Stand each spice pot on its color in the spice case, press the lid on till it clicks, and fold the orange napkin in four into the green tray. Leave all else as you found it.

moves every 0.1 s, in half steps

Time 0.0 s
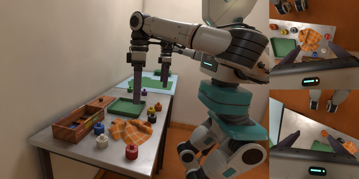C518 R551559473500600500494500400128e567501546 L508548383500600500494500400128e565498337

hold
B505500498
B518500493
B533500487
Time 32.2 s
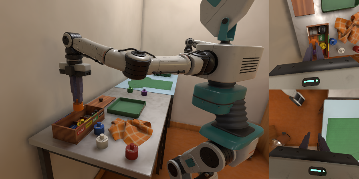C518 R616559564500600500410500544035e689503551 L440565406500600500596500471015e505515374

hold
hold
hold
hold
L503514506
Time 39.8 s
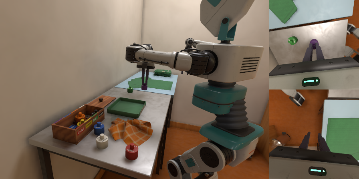C518 R616559564500600500410500544035e689503551 L525571518500600500595500469015e502510446

L458456438
L445480420
L442494416
L442500414
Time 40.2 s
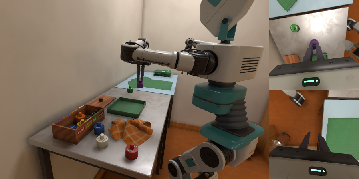C518 R616559564500600500410500544035e689503551 L514565502500600501595500469015e497509429

L442500414e487500407
L442500414
L442500416
L442500416
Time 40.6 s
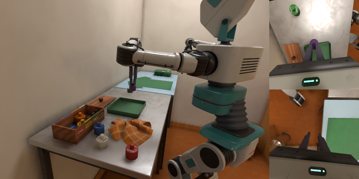C518 R616558564500600500410500544035e689503551 L501565483500600501595500469015e495510409

L442500414
L442500414
L440500414
L440500414
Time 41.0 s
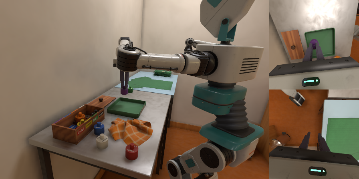C518 R616559564500600500410500544035e689503551 L488565464500600500595500469015e498513391

L442500414
L442500416
L442500416
L442500414
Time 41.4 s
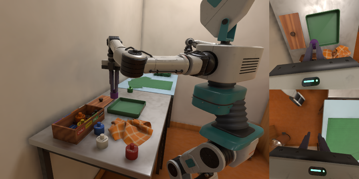C518 R616559564500600500410500544035e689503551 L475565445501600500595499469015e503515377

L440498414
L440498414
L442500416
L442500416
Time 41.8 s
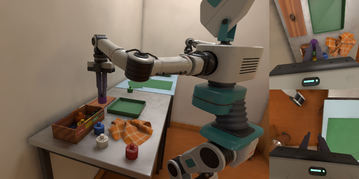C518 R616559564500600500410500544035e689503551 L462565426501600500595499469015e508516369

L442500416
L442500414
L440500414
L440500414
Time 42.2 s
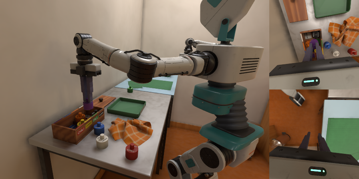C518 R616559564500600500410500544035e689503551 L449565407501600500595499469015e509516367

L440500416
L442500418
L445500424
L454500438499500504500
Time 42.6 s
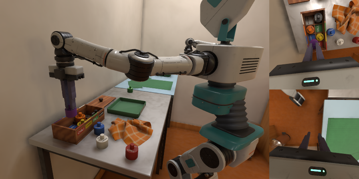C518 R616559564500600500410500544035e689503551 L436565388502600501595499469015e507515371

L467500459
L483498480
hold
hold
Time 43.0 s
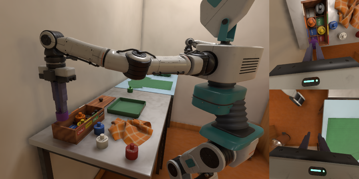C518 R616559564500600500410500544035e689503551 L432565382500600500595500469015e505515374

hold
hold
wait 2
L502516502
L502534502
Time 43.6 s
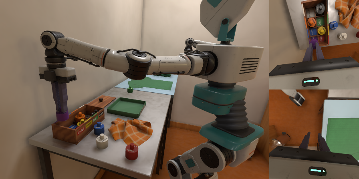C518 R616559564500600500410500544035e689503551 L432566383500600500595500469015e505515373

L502548500
L500554500
L500552500
L500544500
